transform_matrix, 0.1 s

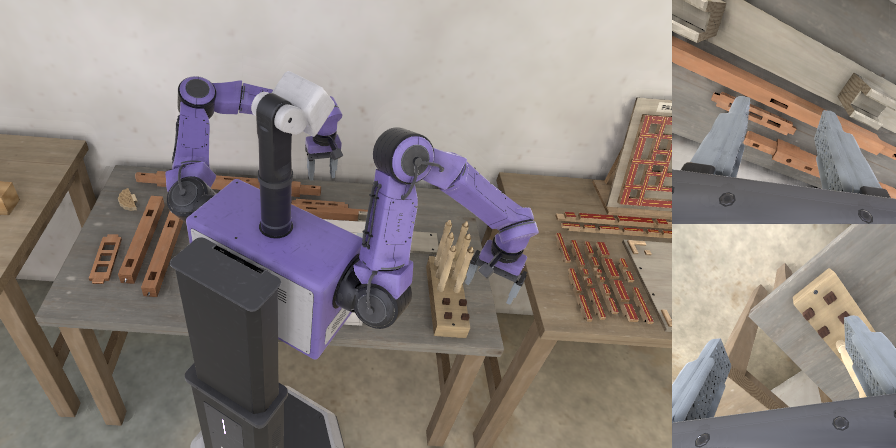R 352 -414 279, 0 0 -100, 0 100 0, 94. L 500 161 260, 0 -1 -100, -71 70 -1, 55. Base. Camera -594 -471 1276, 64 33 -69, 52 -85 7
right matrix: -1.000 0.000 0.000 0.352 0.000 1.000 0.001 -0.414 0.000 0.001 -1.000 0.279; gripper: 0.094
left matrix: -0.700 -0.714 0.001 0.500 -0.714 0.700 -0.007 0.161 0.004 -0.006 -1.000 0.260; gripper: 0.055
base: 0.000 0.000 0.000

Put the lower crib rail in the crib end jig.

right matrix: -1.000 0.000 0.000 0.352 0.000 1.000 0.000 -0.414 0.000 0.000 -1.000 0.278
left matrix: -0.492 -0.871 0.003 0.501 -0.871 0.492 0.002 0.238 -0.003 -0.002 -1.000 0.224
